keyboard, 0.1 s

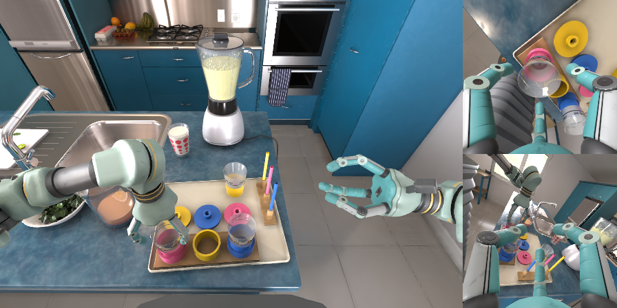R 202 351 285, -98 0 21, 21 0 98, 50, tips 0 -33 147, 29 16 146, -29 17 147. L -164 511 274, 0 100 0, 0 0 100, 95, tips 0 56 147, 48 -28 147, -48 -28 147. Base. Head 0 43. Camera 644, 0 68 73, 100 0 0

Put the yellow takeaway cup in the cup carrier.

L> d10 r6 w13
